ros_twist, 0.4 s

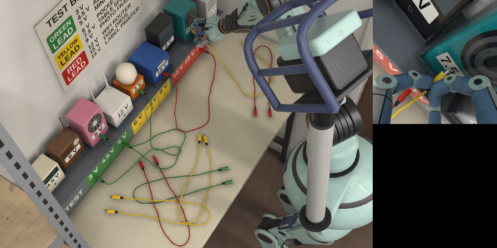R 609 -245 112, 77 7 -63, 30 -92 26, 2, tips 0 -11 134, 2 2 126, -11 6 134. Base. Camera -164 806 1541, 34 -41 -84, -83 -55 -7

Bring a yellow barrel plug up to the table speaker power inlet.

twist: {linear: {x: 0.000, y: 0.000, z: 0.000}, angular: {x: 0.00, y: 0.00, z: 0.00}}
gripper: {position: 0.009}
thumb: {thumb_x: 0.000, thumb_y: -0.029, thumb_z: 0.014}
index: {index_x: 0.007, index_y: 0.006, index_z: -0.003}
middle: {middle_x: -0.031, middle_y: 0.026, middle_z: 0.019}
cmd_vel: {linear: {x: 0.000, y: 0.000}, angular: {z: 0.000}}
